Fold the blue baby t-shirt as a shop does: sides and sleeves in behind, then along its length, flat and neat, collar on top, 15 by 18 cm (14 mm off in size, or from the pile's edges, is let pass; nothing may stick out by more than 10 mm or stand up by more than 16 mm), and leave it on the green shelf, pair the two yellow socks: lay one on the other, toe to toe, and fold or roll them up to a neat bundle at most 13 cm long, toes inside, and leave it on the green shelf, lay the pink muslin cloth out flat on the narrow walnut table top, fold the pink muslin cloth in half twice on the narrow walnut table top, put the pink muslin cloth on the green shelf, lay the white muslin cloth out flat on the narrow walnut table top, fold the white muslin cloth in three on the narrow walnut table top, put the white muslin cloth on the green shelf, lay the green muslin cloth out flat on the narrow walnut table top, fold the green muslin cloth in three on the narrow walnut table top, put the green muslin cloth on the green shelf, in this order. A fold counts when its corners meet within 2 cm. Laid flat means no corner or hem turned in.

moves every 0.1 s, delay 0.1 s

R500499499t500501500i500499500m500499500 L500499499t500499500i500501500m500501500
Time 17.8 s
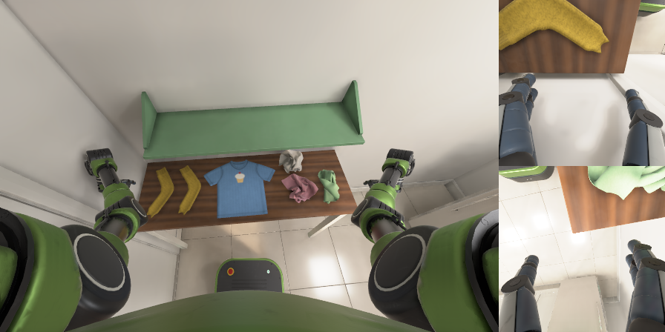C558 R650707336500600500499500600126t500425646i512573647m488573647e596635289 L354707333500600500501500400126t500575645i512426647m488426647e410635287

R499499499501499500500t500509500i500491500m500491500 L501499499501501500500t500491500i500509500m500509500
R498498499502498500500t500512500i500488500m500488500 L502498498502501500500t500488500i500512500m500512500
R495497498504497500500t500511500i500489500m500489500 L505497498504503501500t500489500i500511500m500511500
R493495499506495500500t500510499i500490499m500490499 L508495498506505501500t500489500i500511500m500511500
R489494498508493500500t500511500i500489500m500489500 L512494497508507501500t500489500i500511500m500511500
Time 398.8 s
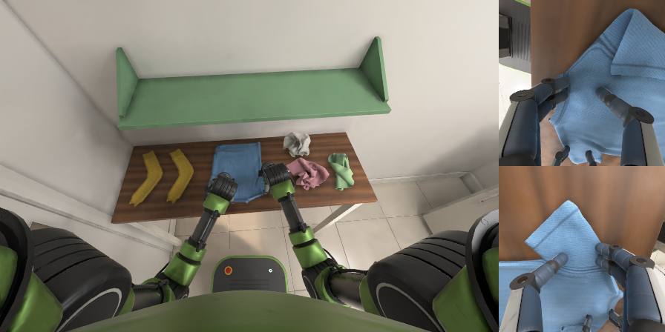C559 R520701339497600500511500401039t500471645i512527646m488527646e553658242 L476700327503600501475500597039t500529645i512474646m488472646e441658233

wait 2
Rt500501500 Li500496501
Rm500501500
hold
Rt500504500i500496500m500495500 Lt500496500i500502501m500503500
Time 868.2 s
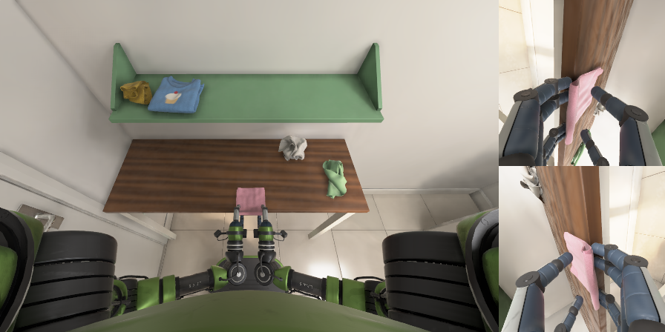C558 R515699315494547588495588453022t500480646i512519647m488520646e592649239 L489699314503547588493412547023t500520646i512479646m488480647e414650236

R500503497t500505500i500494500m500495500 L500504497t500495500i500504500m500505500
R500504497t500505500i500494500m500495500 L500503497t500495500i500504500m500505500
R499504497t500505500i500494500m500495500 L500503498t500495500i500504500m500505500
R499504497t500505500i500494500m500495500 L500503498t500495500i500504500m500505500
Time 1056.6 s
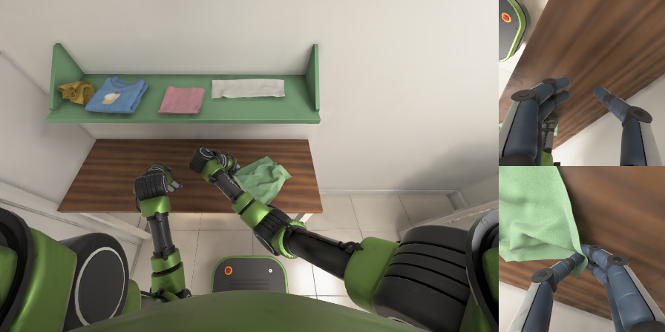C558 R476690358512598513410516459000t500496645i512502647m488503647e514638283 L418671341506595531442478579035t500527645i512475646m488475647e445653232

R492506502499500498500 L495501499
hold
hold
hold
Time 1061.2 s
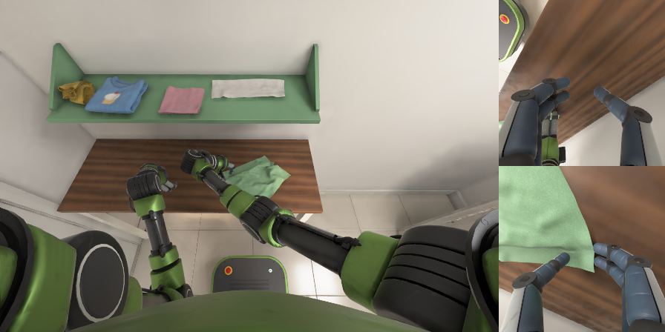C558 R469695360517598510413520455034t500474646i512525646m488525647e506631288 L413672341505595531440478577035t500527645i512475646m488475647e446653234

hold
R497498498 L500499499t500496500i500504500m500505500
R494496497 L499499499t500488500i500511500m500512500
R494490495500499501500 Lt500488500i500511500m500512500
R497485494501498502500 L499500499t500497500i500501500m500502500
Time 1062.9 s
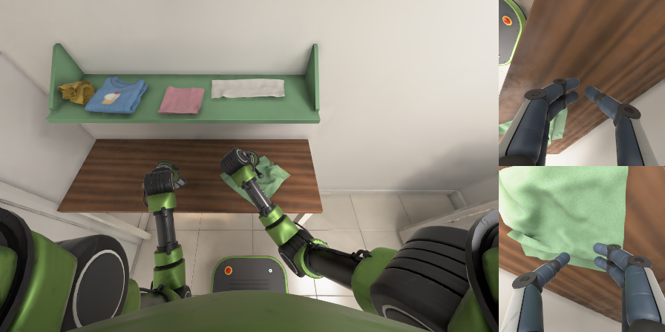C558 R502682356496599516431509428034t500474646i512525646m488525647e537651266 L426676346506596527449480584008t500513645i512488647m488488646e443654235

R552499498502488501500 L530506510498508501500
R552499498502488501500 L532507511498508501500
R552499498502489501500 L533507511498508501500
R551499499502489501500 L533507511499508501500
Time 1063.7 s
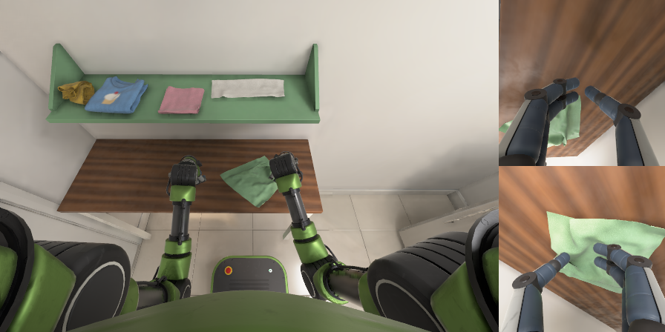C558 R533682355489598517450509414034t500474646i512525646m488525647e550654251 L445681353507597522464482591008t500513645i512488647m488488646e441654242

R548503501502490500500 L529507510498508500500
R544504501502490500500 L526506509498507500500
R537504501502492500500 L522505507498506500500
R531504501502493500500 L518504506498505500500
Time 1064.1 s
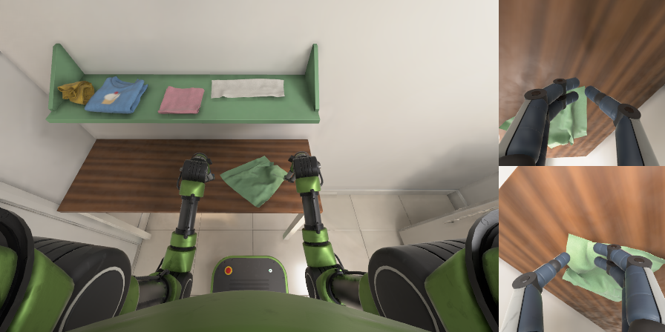C558 R547683356487598517459511409034t500474646i512525646m488525647e551654247 L453683356508598519471484594008t500513645i512488647m488488646e441654246

R523503500501495500500 L514503505
R517502500 L510502503
L505501501500501500500
L502501500500501500500
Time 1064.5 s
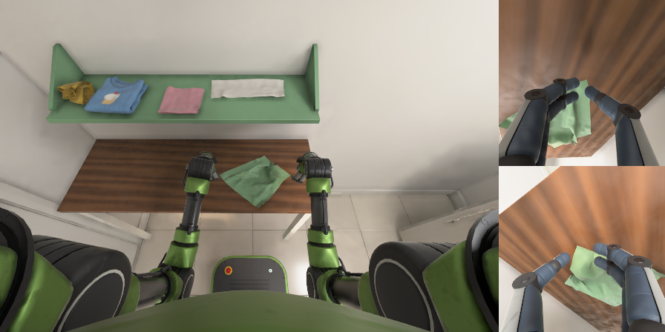C558 R553684356486598517463511408034t500474646i512525646m488525647e551654247 L457684357509598517474485596008t500513645i512488647m488488646e441654249

hold
hold
L500499499
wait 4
R499499499 L499500499
hold
hold
B500504500
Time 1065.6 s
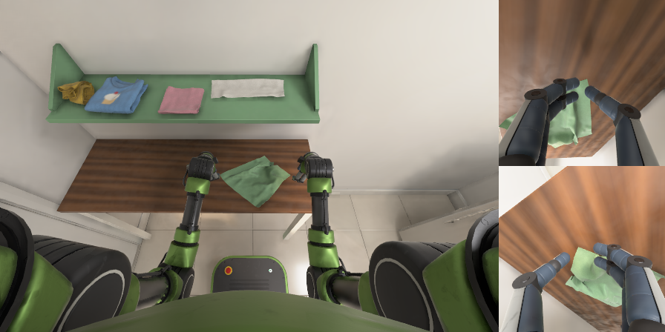C558 R553684356486598517463511408034t500474646i512525646m488525647e551654247 L457684357509598517475486596008t500513645i512488647m488488646e441654249

L500499499 B500517500
B500533500
B500544500
B500545500
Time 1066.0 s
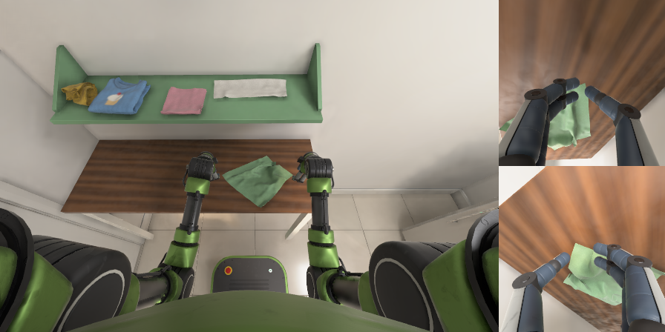C558 R547684356486597517463511408034t500474646i512525646m488525647e541654247 L451684357508598517475485596008t500513645i512488647m488488646e431654249

B500536500
B500520500
hold
hold
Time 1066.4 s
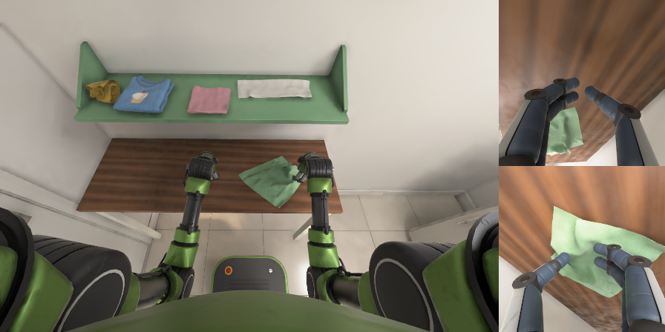C558 R556686355487598517464512408034t500474646i512525646m488525647e556657246 L460687356510598517474486596008t500513645i512488647m488488646e446657247

hold
hold
hold
hold
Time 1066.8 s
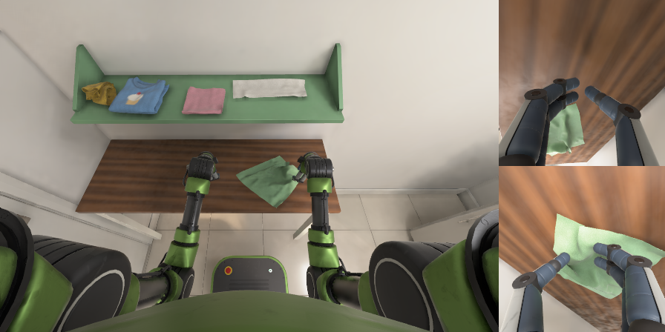C559 R555688353486598517463511408034t500474646i512525646m488525647e553658244 L459688355509598517475485596008t500513645i512488647m488488646e443658246

hold
hold
hold
hold
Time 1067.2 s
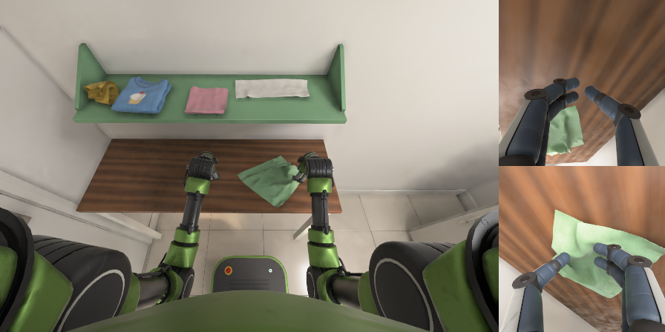C559 R555687352486598517465511407034t500474646i512525646m488525647e555657243 L459687352509598517473486595008t500513645i512488647m488488646e445657243

hold
hold
R499499501500501500500t500506500i500495500m500494500 L502499500
R498499503499502500500t500512500i500488500m500487500 L505499501500501499500
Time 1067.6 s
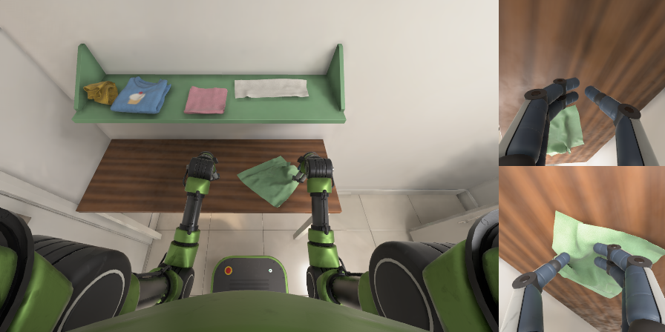C559 R554687352486598517465511407034t500474646i512525646m488525647e554657243 L458687352509598517473486595008t500513645i512488647m488488646e444657243

R497499507499504500500t500512500 L509500503500502498500
R495500510498505499500t500503499i500498500m500497499 L513500505501503496500
R493500514498508499500t500511496i500492497m500492497 L518501507501504495500
R491500517497510499500t500503499i500498499m500497499 L523501508501504494500
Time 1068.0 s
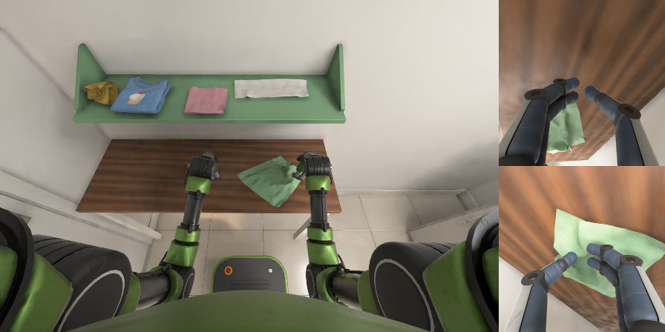C559 R553687354487598516461510409014t500484645i512516647m488515646e554657247 L461687353511598517475486596008t500513645i512488647m488488646e444657245

R489500521496512499500t500510497i500492498m500492498 L527503508501505493500
R486501524496513499500t500513494i500489496m500489496 L530504509501506492500
R485502526496513498500t500497502i500500502m500501502 L531505509501507492500
R483502526495514498500t500498501i500501501m500501501 L532505508501507492500
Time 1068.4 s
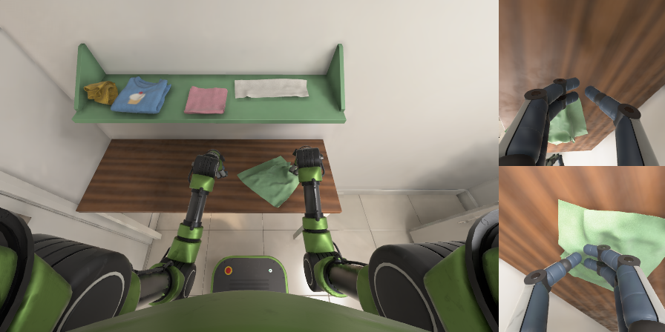C559 R549687362491599513448506415000t500496641i512507644m488506644e553656257 L471688357521596517480487597008t500513645i512488647m488488646e445657248

R482503527495515498500t500491505i500505503m500506503 L532507506501505493500
R481504527494516498500t500495502 L533508504501503495500
R479507527494516498500i500502501 L533510504
R479509527493516497500 L533512503
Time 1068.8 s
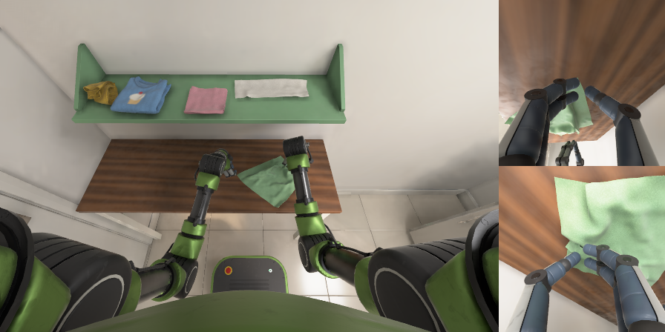C559 R544689370494599509436503423006t500488645i512511646m488511646e549652270 L480690358527595517484487598008t500513645i512488647m488488646e446656250

R480511524494515497500 L529513502
R482511521495514497500 L523513502
R486512515496511498500 L516511501
R489512511497508498500 L512510501
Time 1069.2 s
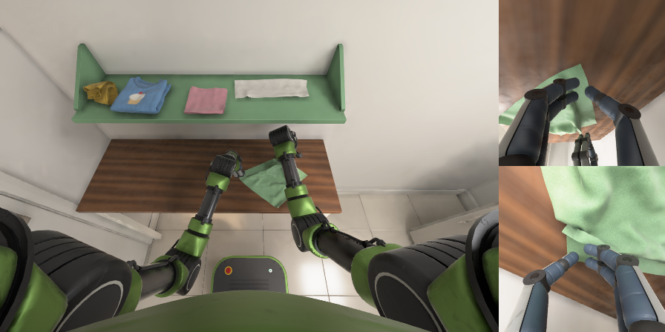C558 R543693378498600502424500435008t500487645i512511646m488512647e549648283 L494695361527595517484487598008t500513645i512488647m488488646e452657254

R493511506498505498500 L507507500
R495508504499504499500 L505505500
hold
R499502501500501500500 L501501499
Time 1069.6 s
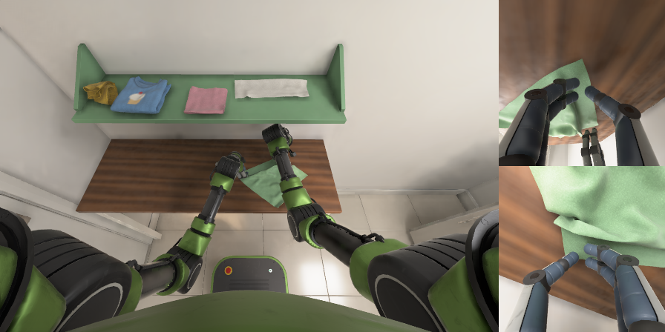C558 R540697381500600500420500440008t500487645i512512646m488512647e547646286 L496698361528595517484487598008t500513645i512488647m488488646e452657254

hold
R500500499 L500500499
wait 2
R500500499 L500500499
R500502499 L500501499
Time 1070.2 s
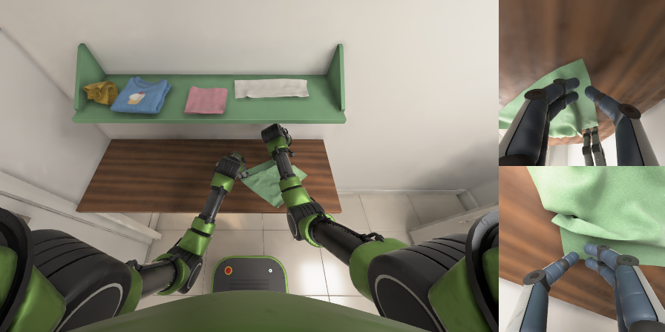C558 R540697381500600500420500440008t500487645i512512646m488512647e547646287 L496698361528595517484487598008t500513645i512488647m488488646e452657254

R500505499 L500503499
R500507499 L500504499
R500508499 L500505499
R500509499 L500505499
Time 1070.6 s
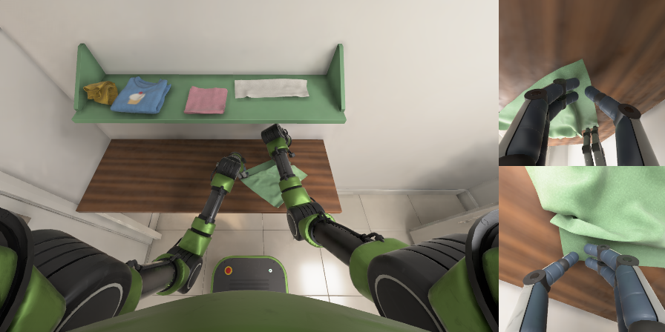C558 R540699381500600500420500440008t500487645i512512646m488512647e547646287 L496699361528595517485487598008t500513645i512488647m488488646e452657254

R500508499 L500504499
R500506499
L500502499
hold
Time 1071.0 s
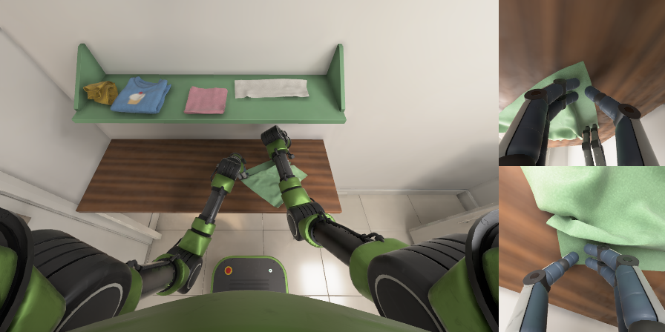C559 R536701380500600500420500440007t500487645i512512646m488512647e543645285 L492699360528595517484487598007t500513645i512489646m488488646e448656253

Li500499501
hold
Li500498501
hold
Rm500501500
R499501500500499500500 L499502499
R497501502500498500500 L498502498i500498501
R493501504500496500500i500501500 L496502497i500498502
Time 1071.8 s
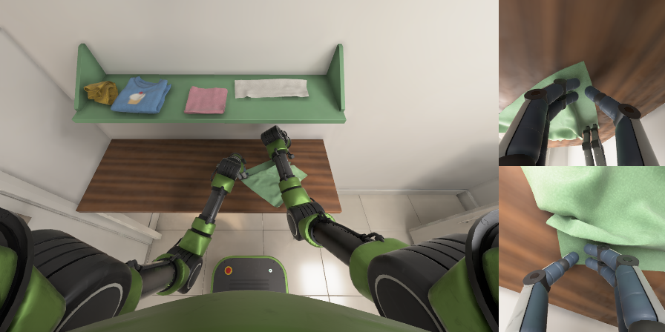C559 R535701380500600500421500439007t500487645i512511646m488512646e543645286 L492699360528595517484487598007t500513645i512489646m488488646e448656253

R489501506500494500500t500500501 L495501496i500497502
R485501508500492500500m500501501 L493501494
R482501509500489500500i500501501 L492501493
R478501511500487500500 L491501491i500495502
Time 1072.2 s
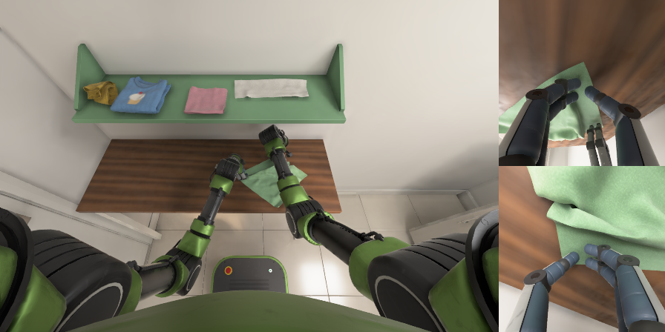C559 R531701383500600500426500433007t500488646i512512646m488512646e541644288 L490699359528595517484487598007t500513645i512490646m488488646e447656251

R476501511500486500500 L490501490i500494502
R473501511500485500500t500499500 L490501489
R472501511500485500500 L490501489i500493503
R471501510500485501500m500502501 L490501489
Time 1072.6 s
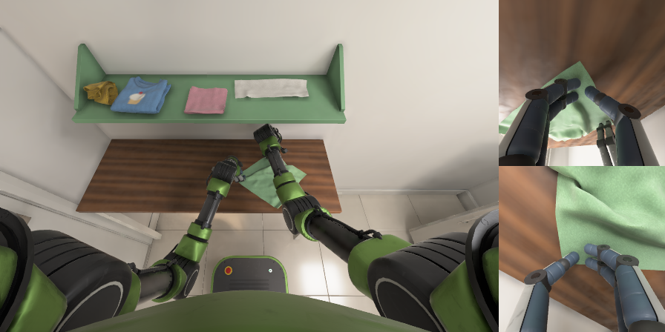C559 R524701387501600500437500422007t500487646i512512647m488512647e538642290 L487699356528595517484487598007t500513645i512490646m488488646e446657248

R471501508500485501500t500499500 L490502489
R471501507500485501500i500501500 L490502488
R471501506500486500500 L491502488i500493502
R470501505500486500500 L491502488
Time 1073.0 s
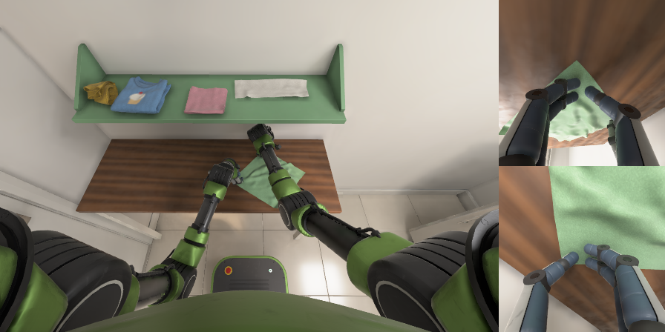C559 R515701389500600500450500413008t500487646i512512647m488511647e535639293 L485699353528594517484487598007t500513645i512489646m488488646e445657244

R469501504500486500500 L491502489
R470501503500486500500 L491502489i500492503
R470501501500486500500 L491502488
R469501500500486501500 L491502487
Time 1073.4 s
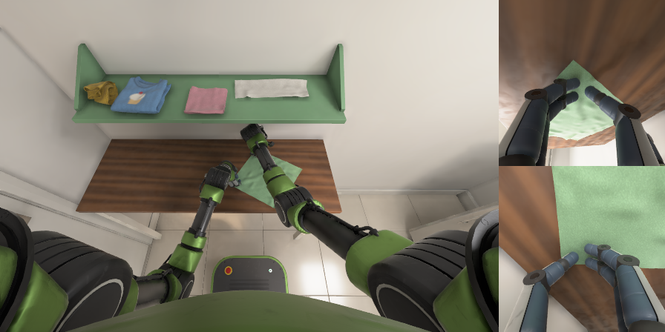C559 R506701391500600500464500407008t500486646i512512647m488511647e532637295 L482699350528594517484487598007t500513645i512489646m488488646e444657240

R470501498500487500500m500503501 L491502486
R470501495500487500500 L491502484i500492503
R471501493500488500500 L491502483
R471501490500489501500 L491502482
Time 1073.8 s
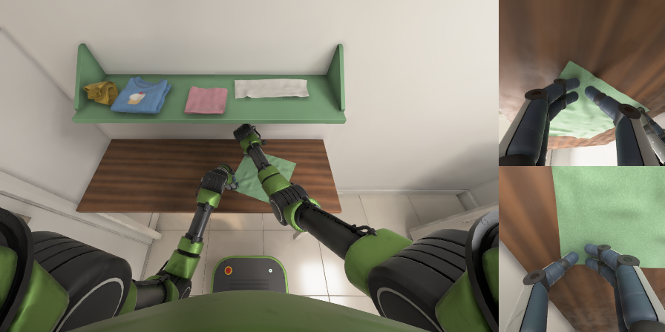C559 R496701390501600500477500403008t500486646i512512647m488512647e529636295 L479699345528594518484487598008t500513645i512489646m488488646e442657236

R472501487500490501500t500501500 L490502481
R473501485500490500500 L490502480i500492503
R473501485500490500500 L490502479
R473501484500490500500 L491502479
